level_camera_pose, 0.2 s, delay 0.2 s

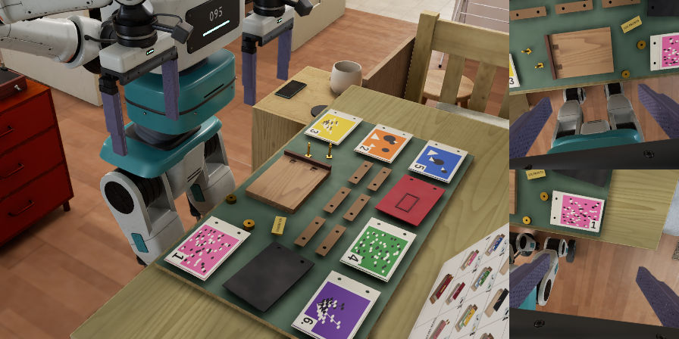R -181 522 843, 0 100 0, -52 0 -85, 128. L 34 565 1095, 0 100 0, -52 0 -85, 128. Base. Camera 844, 1 58 81, 100 -1 0
R455631461500600500448500415128 L509641524500600500448500415128 B500500500

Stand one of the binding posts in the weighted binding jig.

R454631461500600500448500415128 L508641524500600500448500415128 B500500529
